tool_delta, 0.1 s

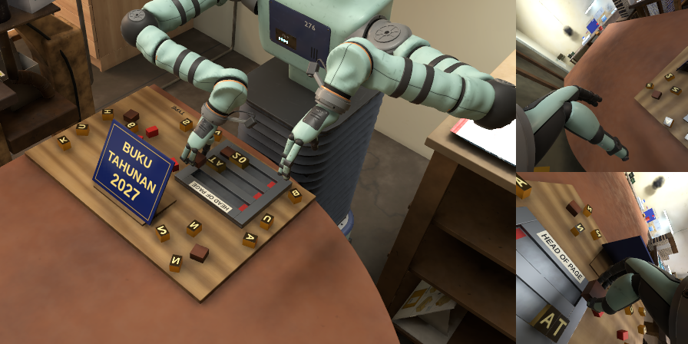R -67 932 963, -8 97 21, -67 11 -73, 25, tips 13 20 105, 18 57 105, 4 58 105. L 139 701 736, 0 100 0, 64 0 76, 81, tips 13 10 103, 18 -89 104, 3 -90 105. Base. Camera 1771, 6 71 70, 100 -9 0

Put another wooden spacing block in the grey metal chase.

R512497524499501496485t501515496i500491497m500496499 L500500500
